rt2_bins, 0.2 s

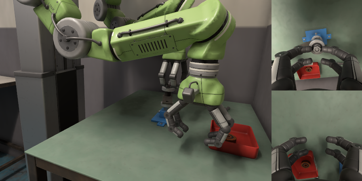R 420 -229 49, 0 1 -100, -94 34 0, 46, tips 18 -31 130, 18 31 131, -18 31 131, -18 -31 130. L 353 -16 118, 0 1 -100, 32 95 1, 22, tips 19 19 130, 18 -19 130, -18 -19 130, -18 19 131. Base. Camera 373 -645 260, -22 94 -25, 97 24 3

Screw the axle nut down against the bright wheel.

0 128 128 128 128 128 128 163 128 128 128 128 128 128 128 128 128 128 128 128 128 134 128 128 129 217 210 128 128 128 128 128 128 128 128 128 128 128 128 128 128 128
